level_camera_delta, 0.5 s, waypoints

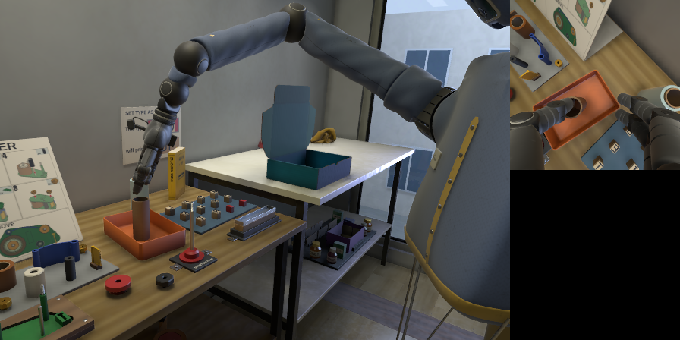R -302 285 937, -35 94 -7, -18 0 98, 75, tips 0 -49 177, 15 48 179, -15 48 178. Camera 438, 1 25 97, 100 -5 0

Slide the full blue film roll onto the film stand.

R439498666500522505501t500500500i500501500m500501500
